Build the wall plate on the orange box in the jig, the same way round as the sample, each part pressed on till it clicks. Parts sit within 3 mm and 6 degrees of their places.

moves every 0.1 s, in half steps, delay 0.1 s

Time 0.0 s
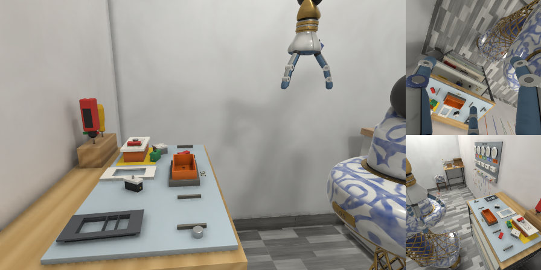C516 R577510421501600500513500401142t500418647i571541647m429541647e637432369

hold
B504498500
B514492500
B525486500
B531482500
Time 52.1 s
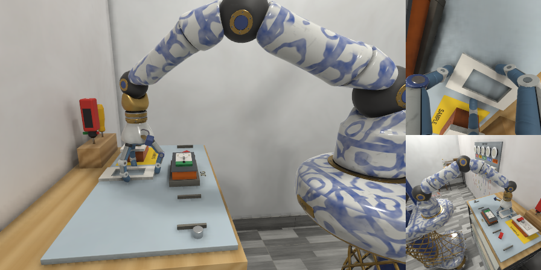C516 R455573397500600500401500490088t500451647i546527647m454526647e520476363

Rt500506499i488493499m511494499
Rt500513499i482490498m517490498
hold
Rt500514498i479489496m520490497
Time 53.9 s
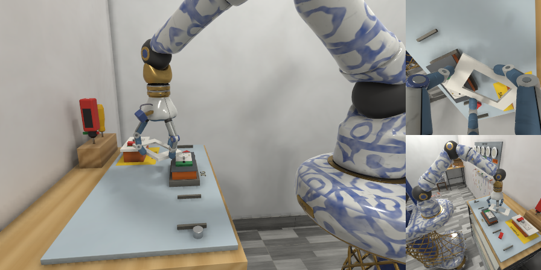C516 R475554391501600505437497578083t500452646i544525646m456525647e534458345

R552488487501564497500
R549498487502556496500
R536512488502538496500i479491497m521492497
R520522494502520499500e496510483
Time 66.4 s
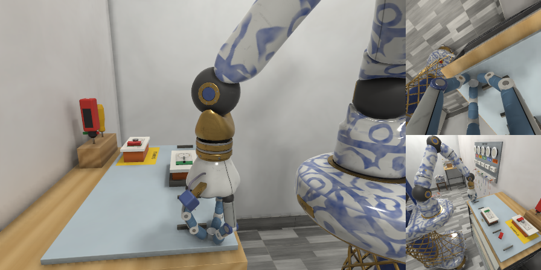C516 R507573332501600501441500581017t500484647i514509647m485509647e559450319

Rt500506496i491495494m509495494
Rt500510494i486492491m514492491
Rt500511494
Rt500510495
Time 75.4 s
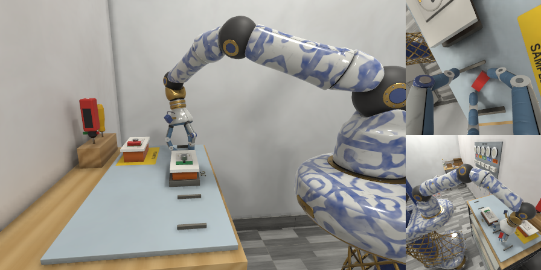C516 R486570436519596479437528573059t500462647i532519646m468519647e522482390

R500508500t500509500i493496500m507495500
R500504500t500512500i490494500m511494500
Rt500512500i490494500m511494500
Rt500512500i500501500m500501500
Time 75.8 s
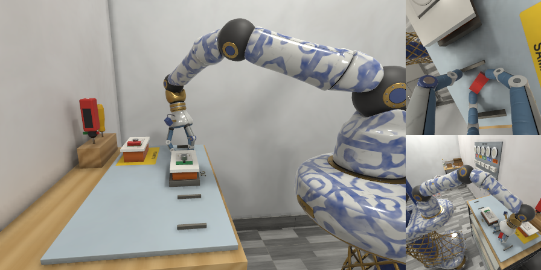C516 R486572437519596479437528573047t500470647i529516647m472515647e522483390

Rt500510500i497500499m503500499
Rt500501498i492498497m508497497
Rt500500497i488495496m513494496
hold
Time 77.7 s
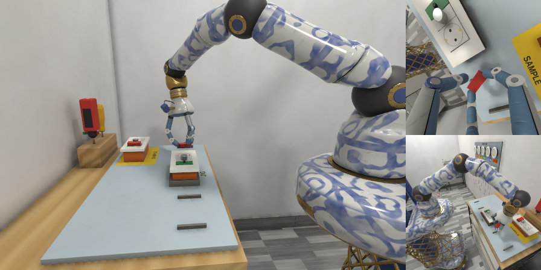C516 R487558424515596477448527581036t500481644i528512646m473511647e524471380

R508464396499542498500
R510466395497542499500
R510468395497540499500
R508482411499532498500e534464439
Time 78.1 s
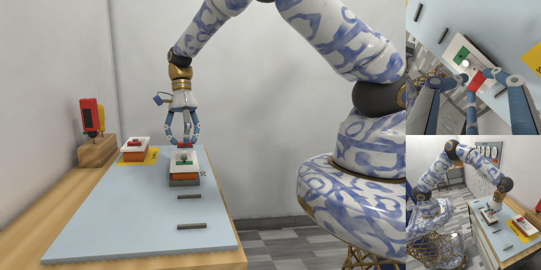C516 R489551401507596473476528593036t500481644i528512646m473511647e532457364

R505500432500522500500e522480454
R503516457500512500500e510494475
R503524479e498506489
R500524493
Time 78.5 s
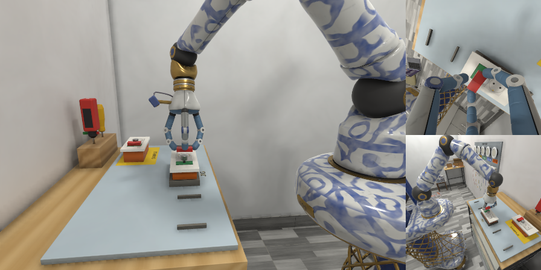C516 R490551388503596473490527596036t500481644i528512646m473511647e538452354

R499520498
R500512500
hold
hold
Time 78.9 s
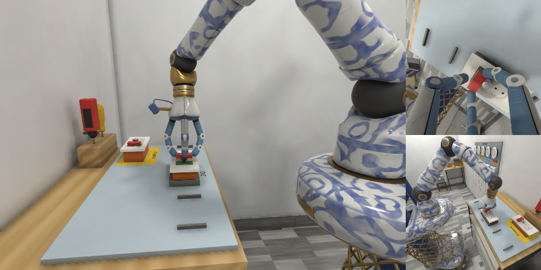C516 R490555387503596473489527596036t500481644i528512646m473511647e536453354

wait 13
R500500500497498499500
R499500498
R499506498497498499500
R500510500
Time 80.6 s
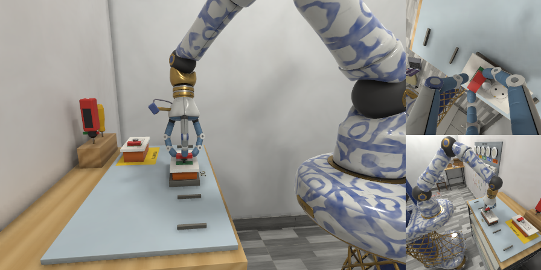C516 R490555387504596472488529595036t500481644i528512646m473511647e536454354

R500512500
R500510500
R500510500
R500508500
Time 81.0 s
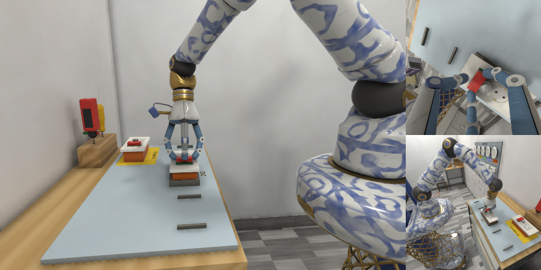C516 R490558387504596471488529595036t500481644i528512646m473511647e534455355

hold
R500502500
hold
hold
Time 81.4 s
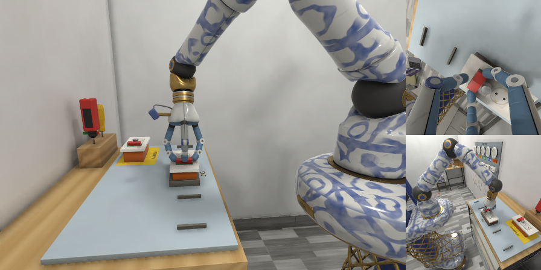C516 R490559387504596471488529595036t500481644i528512646m473510647e534455355

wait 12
R502500496
R503500493i489498497m511498497
R501498494t500495501i493500498m507500498
Rt500487502i499503499m500504499
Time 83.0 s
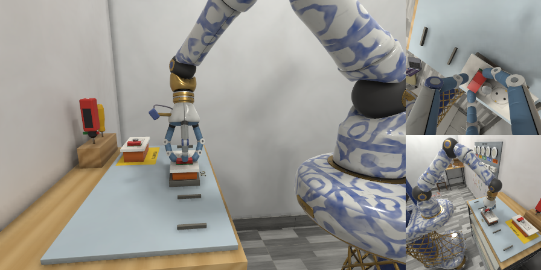C516 R490559387504596471488529595036t500481644i528512646m473511647e534455355

Rt500483502i504506500m495507500
Rt500487502i504506500m494507500
Rt500493501i504506500m495506500
Ri502502500m498503500
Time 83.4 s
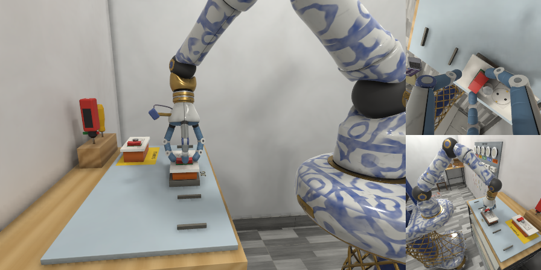C516 R490558386504596471488529595054t500465646i531517646m470517646e534455355

Rm500501500
Ri499499500
Rm500499500
hold
R500498500
hold
R500494500
R500490500t500503500i498499500m502499500
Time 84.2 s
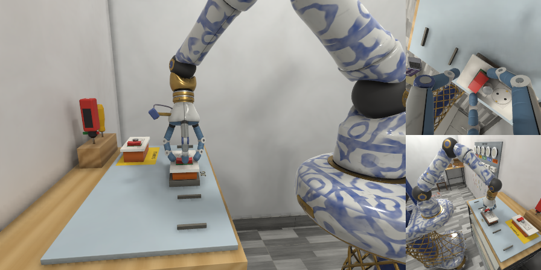C516 R490558386504596471488529595059t500463647i532519646m467519646e534455355

R500484500t500509500i493496500m507496500
R500480500t500512500i490494500m510494500
R501486497507502500500t500511500i490494500m510494500
R501494494516502502500t500505500i496498500m504498500
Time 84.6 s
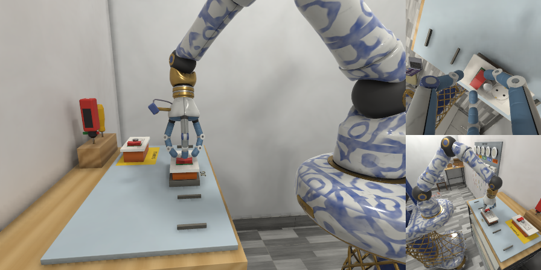C516 R490555386504596472488529595041t500473647i525514646m474515647e536453354

R501498494521502503500t500503500i496498500m504498500
R501504494524502503500t500503499i497498499m503498499
R499506496520502501500t500506498i493496497m508496497
R499506496514502500500t500501500i499500500m501500500
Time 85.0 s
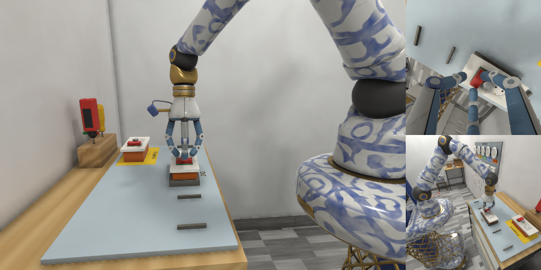C516 R490555385502599487489513598030t500478646i520511646m480512646e540451348

Rt500502499i497498499m503498499
R502500499503500501500t500497501i502501502m498501502
hold
R500500500
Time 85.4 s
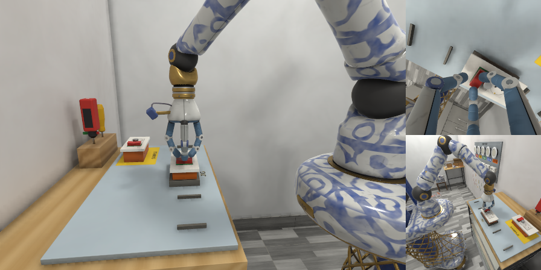C516 R490556385502600492490508599026t500479646i518511646m482511646e541451344

hold
hold
R502506499
R501512497
R499516498
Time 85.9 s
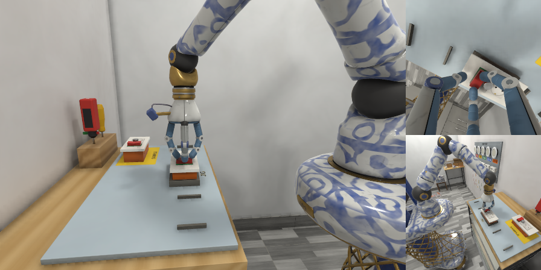C516 R490557385502600492490508599029t500478646i519511647m481511647e541451344

R500520500
R502522499
R501522497e488512496
R501522497i502503502m497503502e488514496
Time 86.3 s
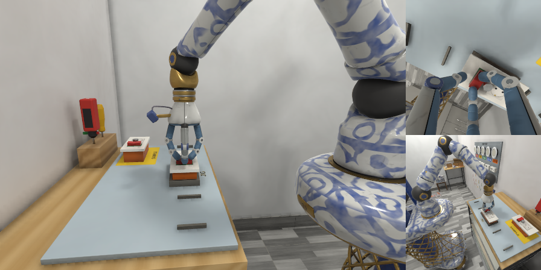C516 R490558385501600492490508599026t500478646i519509645m482509645e540452344

Ri502504503m497504503
Rm497505503
Ri502505504m496505504
R501516497i503506504m496506504
R501496497m495506505
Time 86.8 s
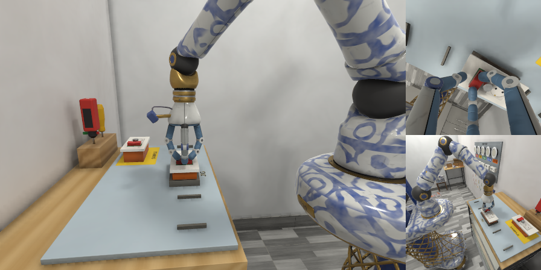C516 R490558385501600493490507599026t500478646i518509645m482509644e540452343

R503468498t500496500i507508504m491508504
R510428501t500491500i513510502m485510503
R517398501t500486500i513507499m487507499
R523404502t500483500i513505498m488506498
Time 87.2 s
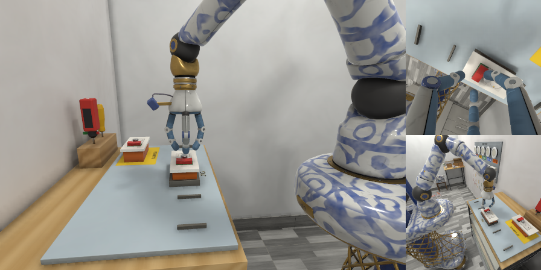C516 R491547385501600492490508599047t500471647i527518649m472518649e544449343

R524426503t500483500i513505498m488505498
R518450502t500483500i514507499m486507499e529480500
R513468501t500484500i514508500m487507500
R506486501m491505500
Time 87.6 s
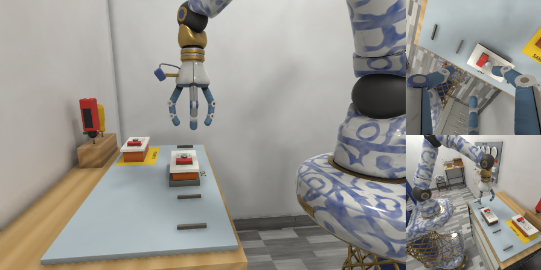C516 R496533386501600492490508599084t500450647i543525647m457525647e554441345

R501496502t500495500
hold
hold
hold
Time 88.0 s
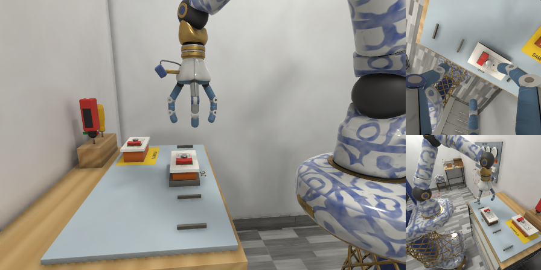C516 R496532386502600492490508599099t500442647i550529647m450529647e555440345

hold
hold
hold
hold
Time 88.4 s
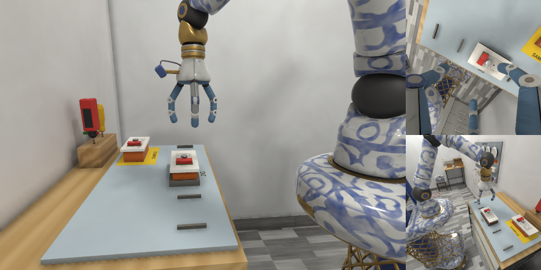C516 R496532386502600492490508599099t500442647i550529647m450529647e555440345

hold
hold
hold
hold
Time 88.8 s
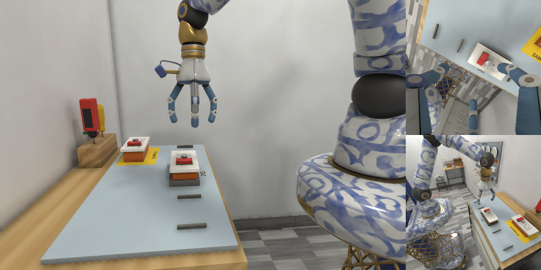C516 R496532386502600492490508599099t500442647i550529647m450529647e555440345

done
